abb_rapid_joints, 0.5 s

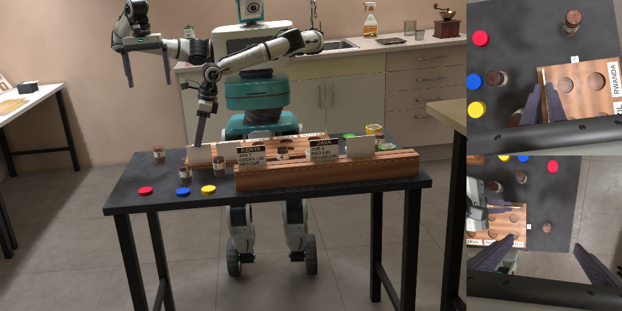R joints 126 64 -96 98 110 -114 38, 401 -360 320, 0 0 -100, 0 -100 0, 128. L joints 100 -14 -108 63 112 -60 -12, 455 -203 99, 3 -30 -95, -99 -11 0, 13. Torso joints 357. Base. Camera 1987 126 642, -92 -12 -36, -9 99 -10
T_ROB_R: MoveAbsJ [126.1,64.2,-95.7,98.4,110.5,-113.9,37.8], vmax, fine, tool0;
T_ROB_R: g_MoveTo 128.0;
T_ROB_L: MoveAbsJ [99.9,-13.6,-107.7,63.1,112.0,-59.7,-12.3], vmax, fine, tool0;
T_ROB_L: g_MoveTo 12.8;
Set_torso [357.3];
Set_base [0.0,0.0,0.0];

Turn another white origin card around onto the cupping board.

T_ROB_R: MoveAbsJ [126.1,64.2,-95.7,98.5,110.5,-113.8,37.8], vmax, fine, tool0;
T_ROB_L: MoveAbsJ [112.0,-12.8,-110.2,65.6,117.7,-66.8,15.0], vmax, fine, tool0;
T_ROB_L: g_MoveTo 24.8;
Set_base [-0.1,0.0,0.0];
